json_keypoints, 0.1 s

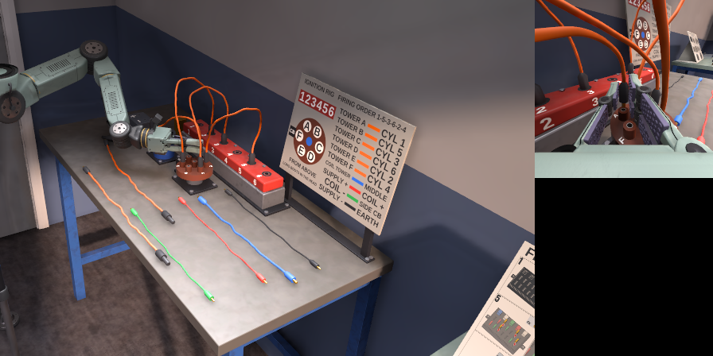R 731 -361 124, 77 -64 1, -64 -77 0, 14. Base. Camera 76 -1790 909, 47 73 -50, 86 -51 7
{"arm": {"points": [638.5, -284.6, 122.9, 741.9, -347.9, 123.7, 720.0, -374.4, 123.7]}, "base": [0.0, 0.0, 0.000]}

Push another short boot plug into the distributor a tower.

{"arm": {"points": [638.5, -284.7, 120.9, 737.3, -353.5, 121.6, 724.6, -368.9, 121.7]}, "base": [0.0, -0.1, 0.000]}
